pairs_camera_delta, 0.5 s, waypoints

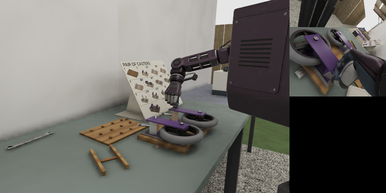R 136 51 886, -1 98 21, -37 19 -91, 4, tips 14 26 90, 15 49 91, 5 37 62, -8 34 55, -18 33 49. Base. Camera 307, 1 -98 -21

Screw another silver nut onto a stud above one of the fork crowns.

position x=+1 y=+0 z=+4 rotation rx=-0.3 ry=+50.8 rz=+10.8 grip=-4 thumb thumb_x=+1 thumb_y=+4 thumb_z=-1 index index_x=+1 index_y=-4 index_z=-2 middle middle_x=+0 middle_y=+0 middle_z=-5 ring ring_x=+0 ring_y=+0 ring_z=-4 little little_x=+1 little_y=+1 little_z=-3 | base forward=+0 left=+0 turn_left=+0.0
